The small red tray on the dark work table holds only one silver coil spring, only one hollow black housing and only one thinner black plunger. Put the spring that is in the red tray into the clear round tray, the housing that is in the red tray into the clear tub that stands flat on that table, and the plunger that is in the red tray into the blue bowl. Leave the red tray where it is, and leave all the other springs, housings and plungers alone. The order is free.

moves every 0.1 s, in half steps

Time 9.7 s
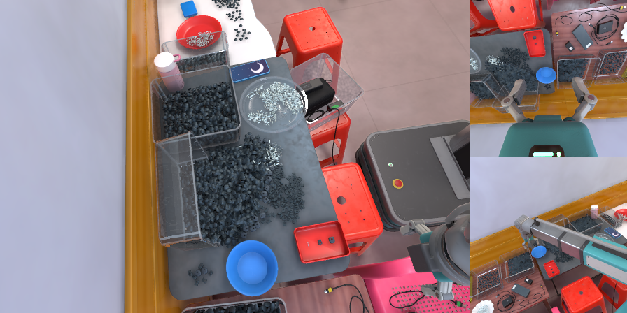C566 R558618254500600500511500401070e578569269

R500500500500500500460
R500500500498502499460
R499500502497506498460
R499500506493512496460
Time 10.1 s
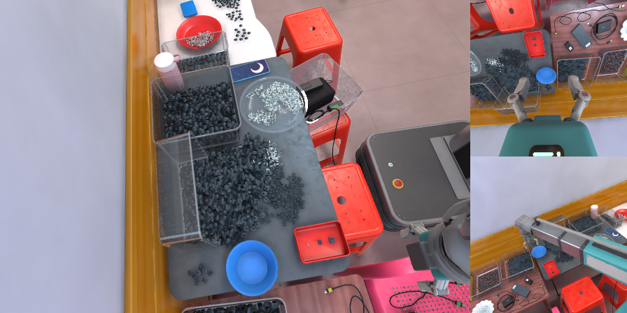C566 R557618254502600498508498400056e578569269

R497498508490520494460
R496498510486526489466
R495496511484530488500
R493494512484530488500
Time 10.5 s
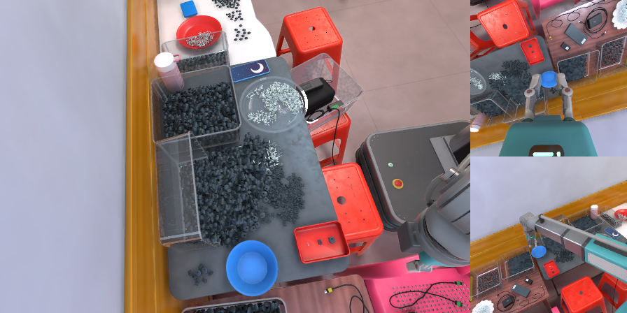C566 R557618256508599486488487402020e575569275

R493494512483530485500
R491492511483532485500
R491490511483532485500
R489488510486530484500
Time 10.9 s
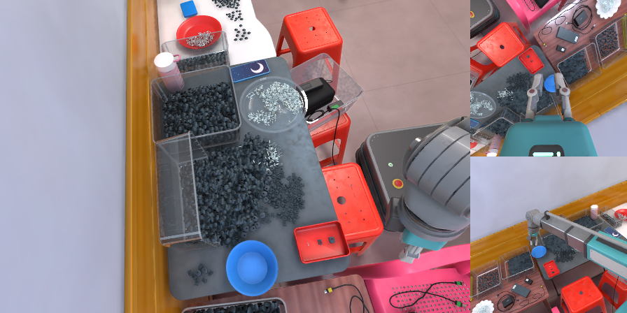C566 R555616259514595472464478409018e571570284

R489486510486530484500
R486486510484530483500
R486486510484530483500
R484484511486530482500
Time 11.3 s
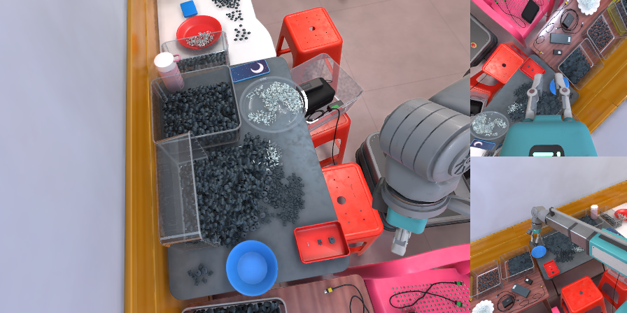C566 R552613261518589458442475422018e566569291

R484484511486530482500
R483482513484528481500
R481480512484528481500
R479480511487528480500
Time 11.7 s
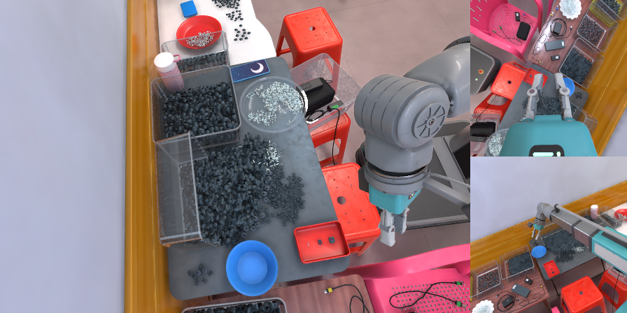C566 R548609263520581445423477440018e562570299

R479478511485528479500
R477476514485528479500
R476474516485526479500
R476474516485526479500
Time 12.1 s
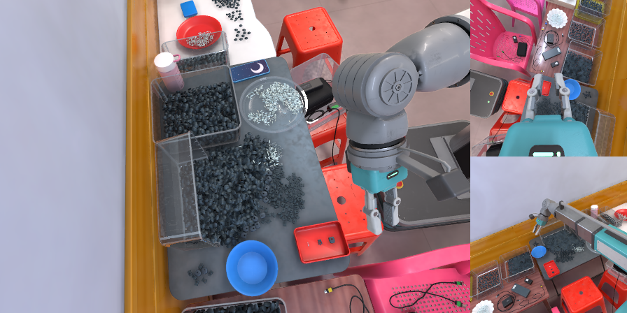C566 R543604267519571432410485459018e558570307

R476474516486526477500
R476474516486524477500
R476474516487520480500
R481480512489516484500
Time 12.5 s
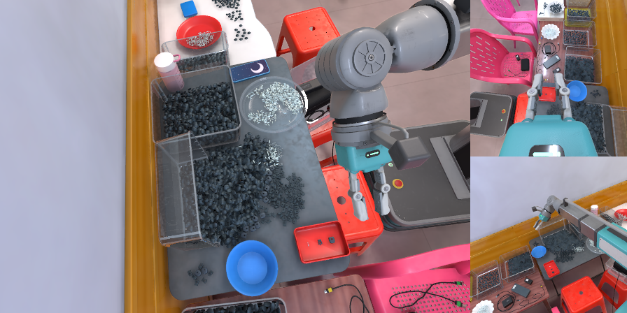C566 R537599270518560422403497476018e554570314

R486486508492512490500
R493492503496506495500
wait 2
R500500500
R500502500
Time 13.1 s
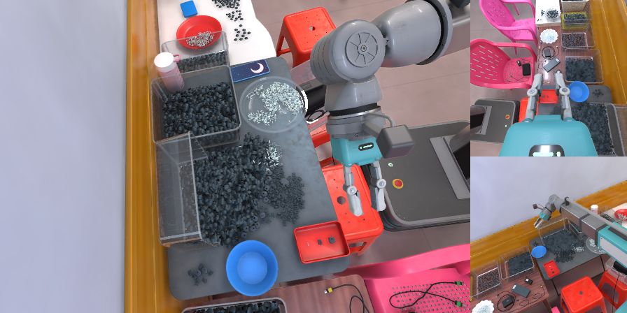C566 R536597271517557420402500480018e552569317

R500506500e500508500
R500514500e500516500
R500520500e499522502
R500526500e500528500
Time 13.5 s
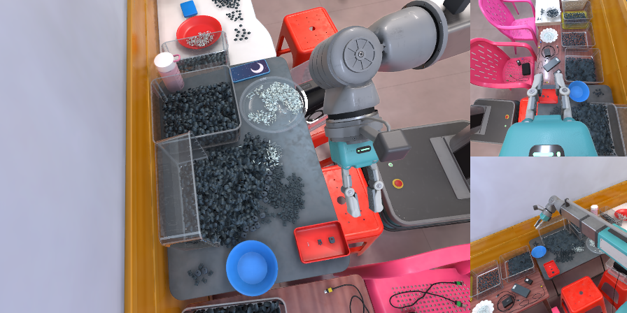C566 R536600271517558420402500479018e552572317

R500532500e500534500
R500540500e500538500
R500546500e500542500
R502552501e501546498
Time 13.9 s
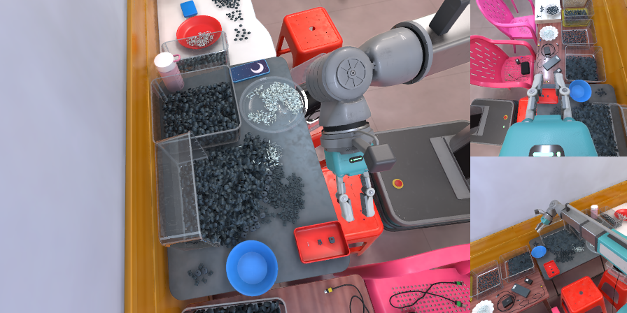C566 R536608271517558420402500479018e552580316

R502556501e502544497
R500552500e499544497
R500550500e498544499
R500550500e500544500
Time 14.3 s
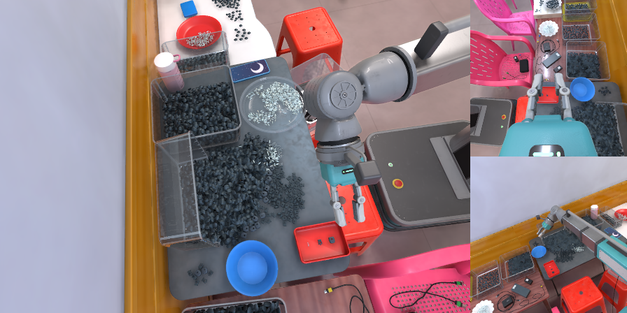C566 R536619271517559421402500479018e552590316

R500552500e501544498
R500552500e498544499
R500550500e500544500
R500550500e500544500
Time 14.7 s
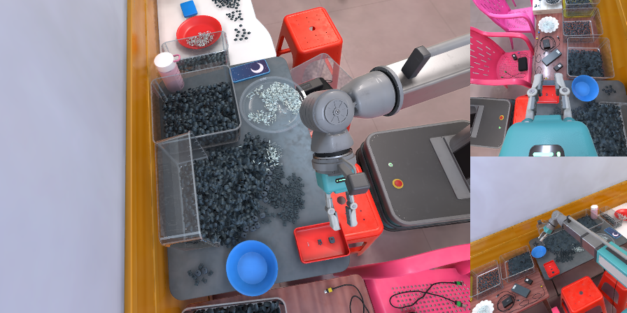C566 R536629271517559421402500479018e552600316

R500550500e500544500
R500550500e500544500
R500550500e500544500
R500552500e500544500
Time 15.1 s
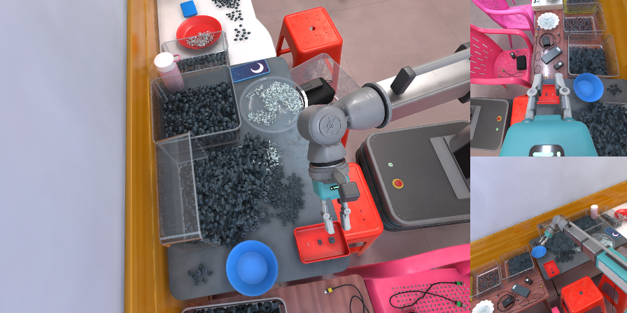C566 R536639271517559421402500479018e552610316

R500552500e500544500
R500552500e501544498
R500550500e500544500
R500550500e500544500
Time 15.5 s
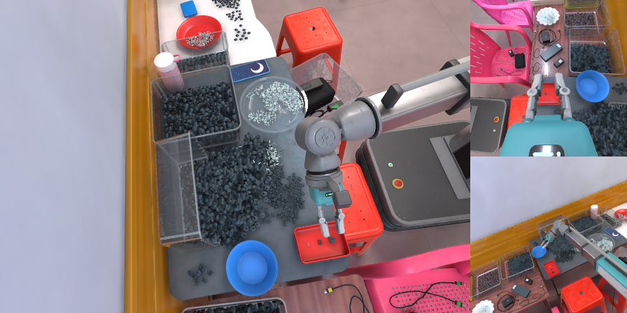C566 R536648271517559421402500479018e552620316

R502550501e500544500
R502552501e500544500
R500552500e500544500
R500552500e498544499
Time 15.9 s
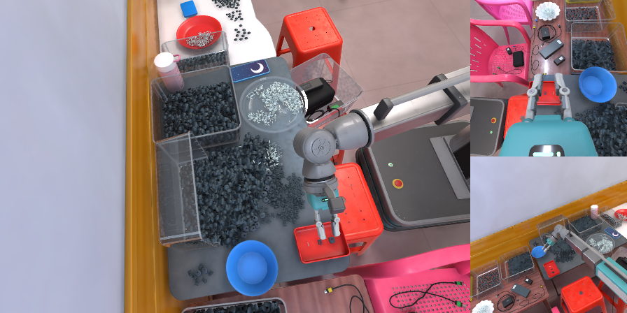C566 R536659271517559421402500479018e552630316

R500550500e500544500
R500550500e500544500
R500552500e500544500
R500550500e500544500
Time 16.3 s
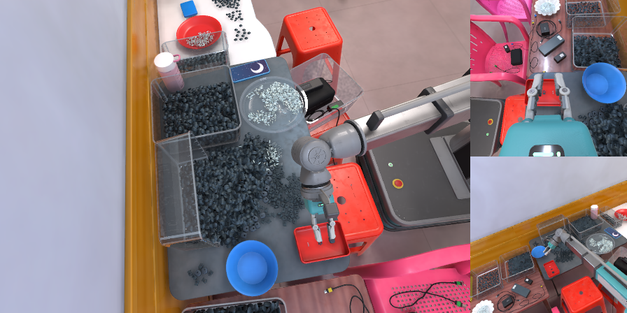C566 R536669271517559421402500479018e552640316

R500550500e500544500
R500550500e500544500
R500552500e500544500
R500552500e500544500
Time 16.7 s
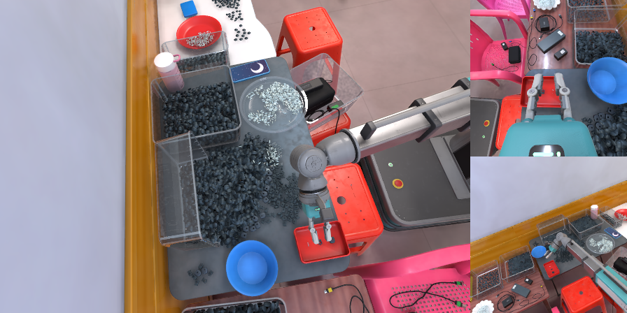C566 R536679271517559421402500479018e552650316

R500550500e500544500
R500550500e500544500
R500550500e500544500
R500546500e499544502
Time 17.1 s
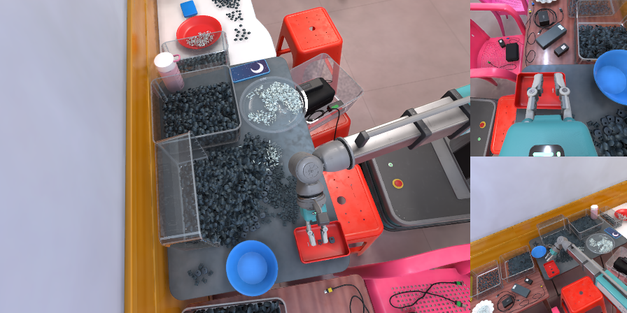C566 R536689271517559421402500479018e552660316

R500540500e501544503
R502532501e501538503
R502524501e501526503
R500516500e500518500
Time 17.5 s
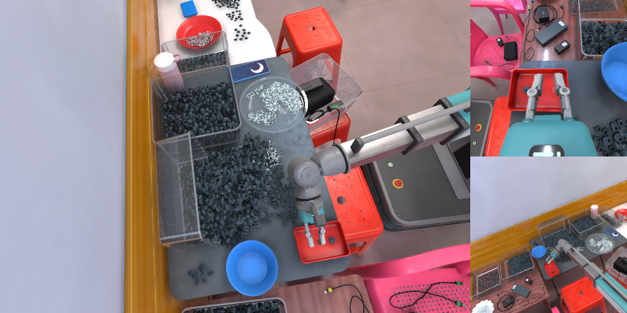C566 R536696271517558420402500479018e552668317

R500510500e498510499
hold
hold
hold
hold
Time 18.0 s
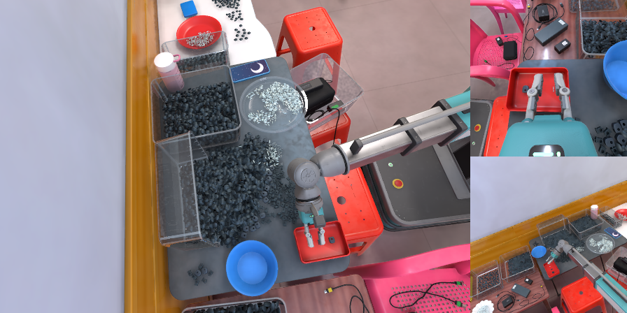C566 R536698271517558420402500479018e552669317

R500506500e500508500
R500520500e500522500
R500538500e498536499
R500550500e499544497
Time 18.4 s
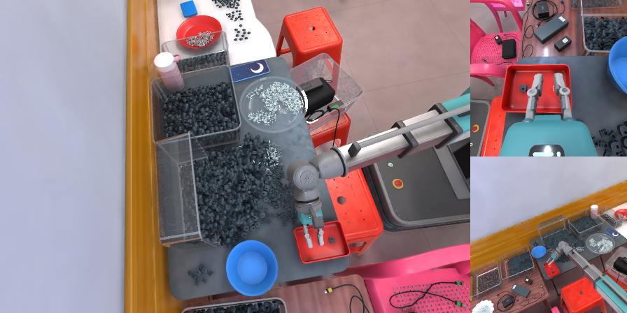C566 R536703271517558420402500479018e552673317

R500552500e499546497
R500546500e498544499
R500534500e499536502
hold
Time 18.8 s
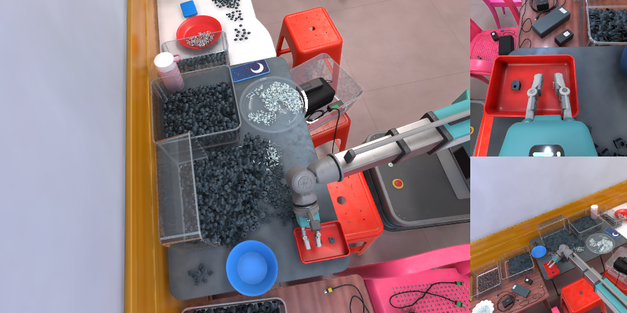C566 R536712271517558420402500479018e552683317

hold
R500498500500500500495
R497500501
R493500500
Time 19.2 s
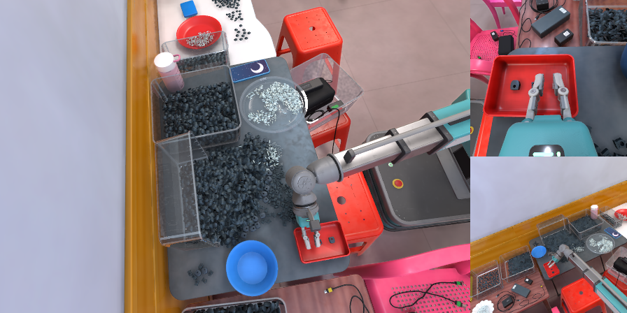C566 R536711271517558420402500479013e552683317

R493502500
R493504500502500501500
R494504501504500500500
R496504500506500501500
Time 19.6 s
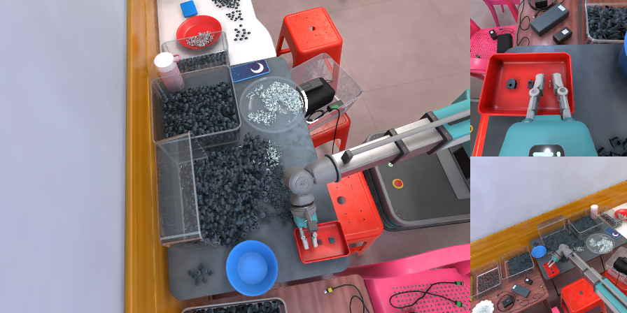C566 R534712271517559421402500479013e551683316

R498508499506500501500
R501510498506500501500
R501508498506500501500
R500508500504500500500
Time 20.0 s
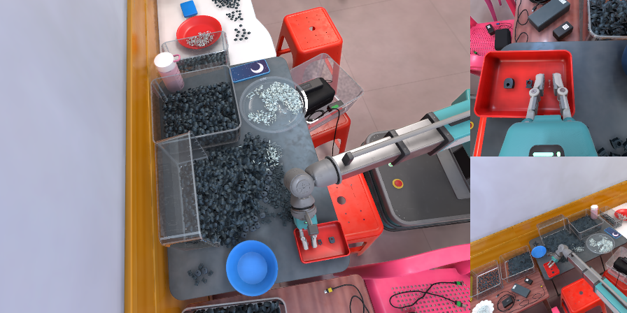C566 R534714271516563424402500479013e551683315

R500506500504500500500
R500506500504500500500
R500506500506500501500
R500508500506500501500
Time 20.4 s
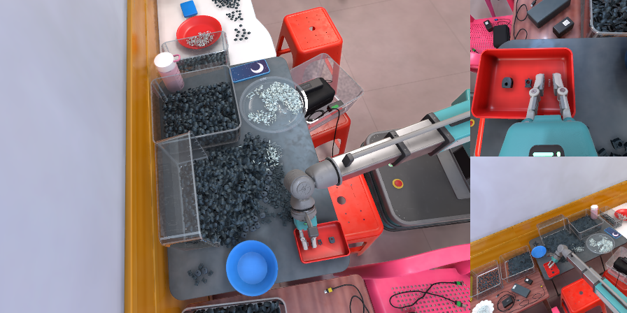C566 R534715271515566426402500479013e551683314

R500500500500500500500
hold
hold
hold
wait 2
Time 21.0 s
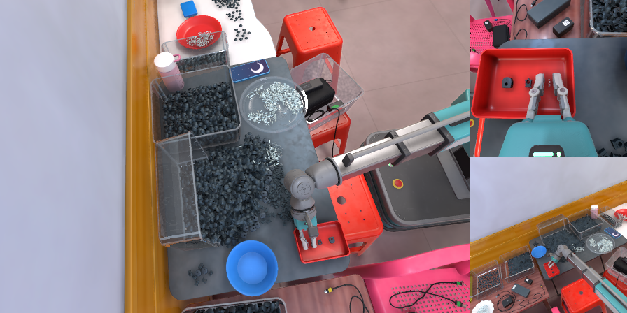C566 R534715271516565426402500479013e551683314

R500500500500500500487
hold
hold
hold
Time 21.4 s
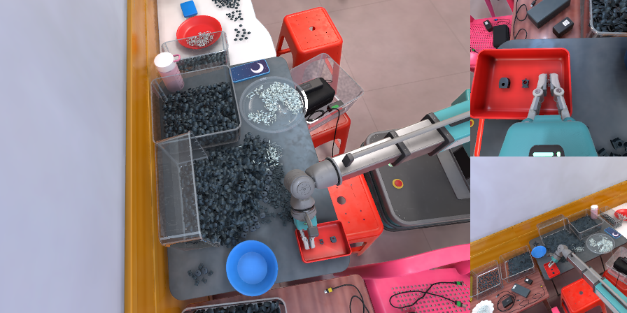C566 R534715271515565426402500479004e551683314

hold
hold
hold
hold
R500494500496500500500
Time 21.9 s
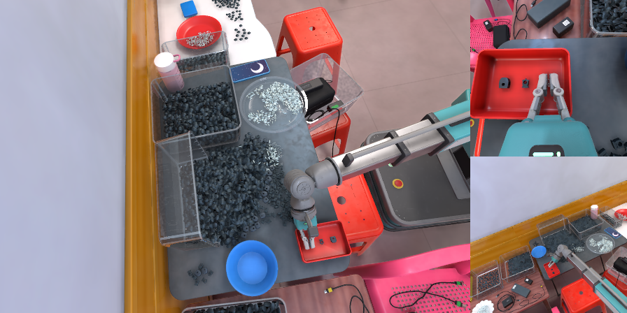C566 R534715271516565426402500479003e551683314

R500486500490500496500
R501476503483500497500
R499468509477502495500
R497464536474506496500
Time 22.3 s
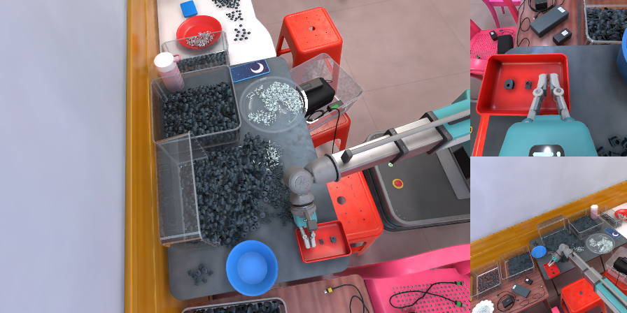C566 R534711271517556419402500480003e551683318

R492466566479512496500
R492478589485518498500
R491492598494522499500
R491498602500526500500
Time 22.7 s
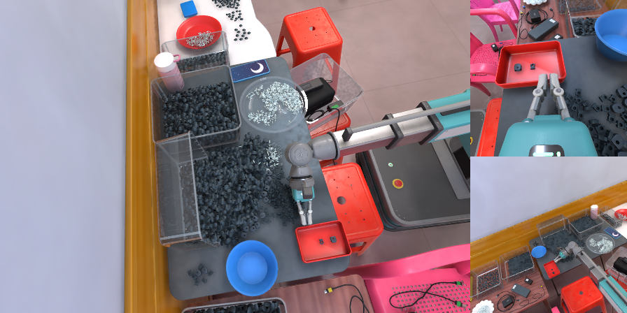C566 R532706289507546411400500492003e554683336

R491500602502528501500
R489500604502532501500
R489502604500532500500
R491500602499534502500
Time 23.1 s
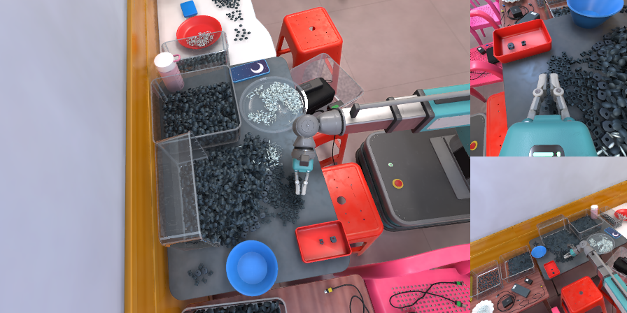C566 R531706311487546412401500514003e562683355

R491500602499536502500
R491500602500536500500
R489500604502534501500
R488500603502534501500
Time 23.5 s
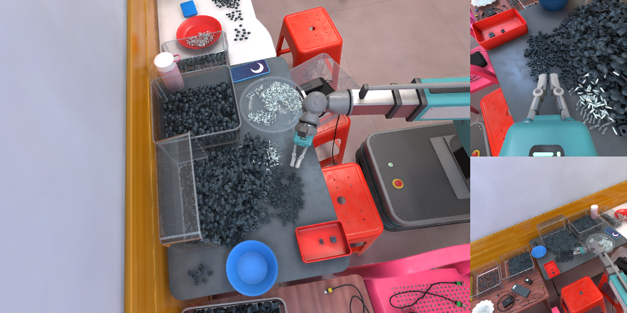C566 R529706334465546418408499539003e571683372

R489500601502536501500
R489500601500534500500
R489500601500532500500
R488502603502530501500
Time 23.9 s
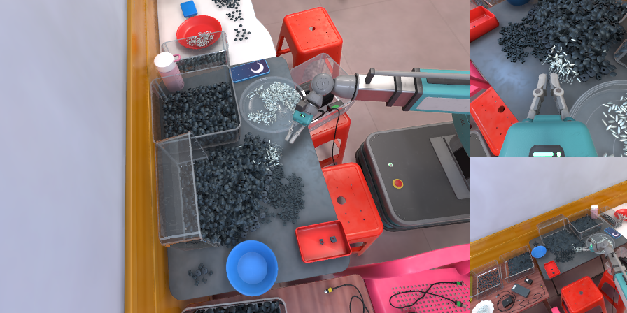C566 R527706356446546429420499560003e578683386

R489504601503528499500
R488514599506524494500
R487524589512520489500
R490532562517514484500
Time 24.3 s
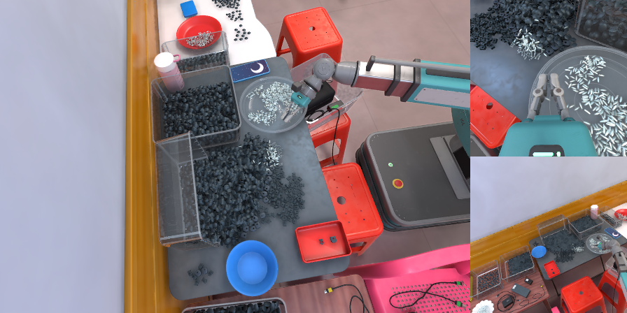C566 R524708377436551442432499574003e580683398

R494534532518508483500
R497528508514504485500
R499518502509502489500
R500508500
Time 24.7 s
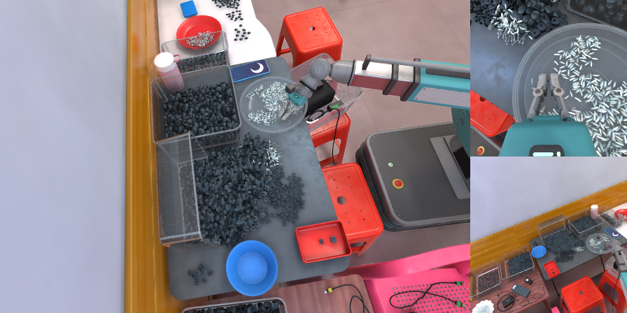C566 R524714381440563450435498576003e577683398

hold
hold
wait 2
R500500500500500500510
R500500500500500500507
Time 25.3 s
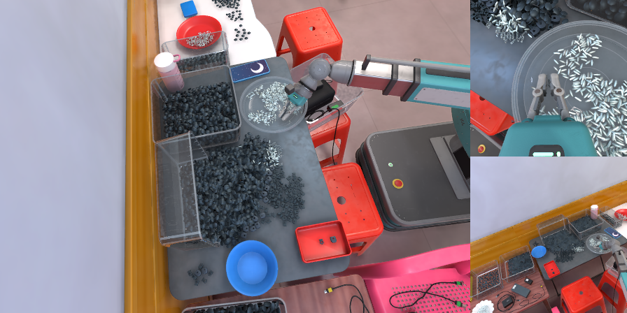C566 R524714381440563451435499576007e577683398

hold
hold
hold
hold
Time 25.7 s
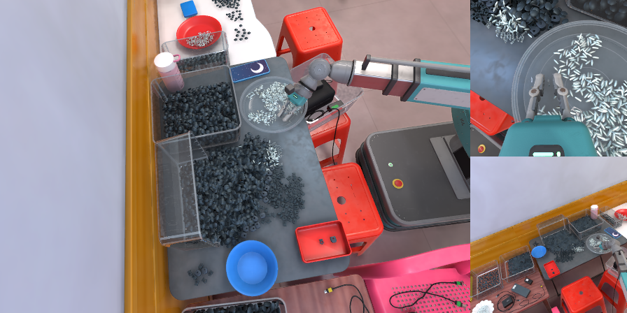C566 R524714381440563451435499576013e577683398

hold
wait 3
R500494500498500503508
R501486498493498507500
R504474490487496513500
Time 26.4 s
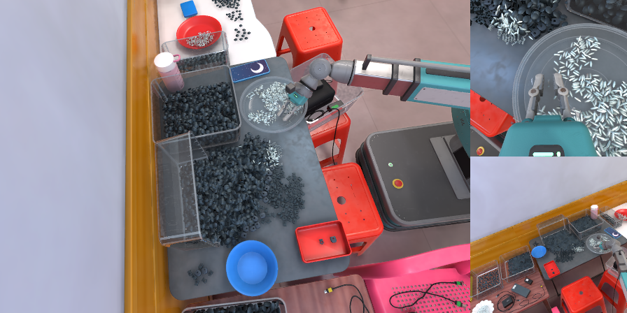C566 R524713381439561449435499576016e578683399

R506464475484494518500
R513466442485488517500
R520476411488480511500
R522486396494476506500
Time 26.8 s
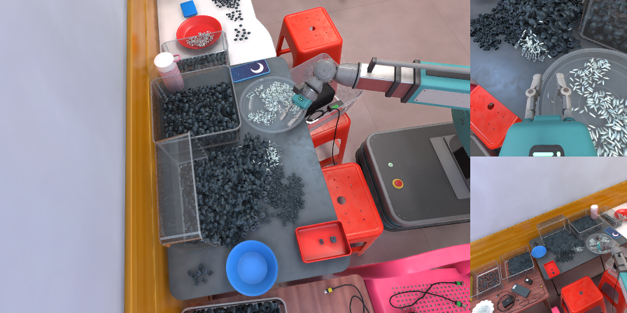C566 R526707372437549440430499572021e581683393

R522494393496472502500
R520498392498470499500
R520500392500466500500
R520500392500464500500
